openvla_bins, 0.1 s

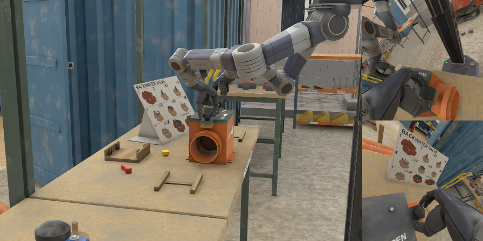R 165 -79 1951, 0 98 21, -48 -19 86, 43, tips 17 18 124, 24 76 126, 6 77 126, -10 40 59, -22 41 53. L 98 -25 1710, -1 98 21, -82 12 -56, 43, tips 17 -18 124, 24 -75 126, 7 -76 126, -9 -40 58, -22 -41 52. Base. Camera 544, 0 -98 -21

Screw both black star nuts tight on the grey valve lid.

128 128 128 128 88 119 125 128 128 128 128 127 128 128 128 128 128 127 128 128 127 129 128 128 128 128 89 120 121 128 128 128 128 128 128 128 128 128 128 128 128 128 128 128 128 128 128
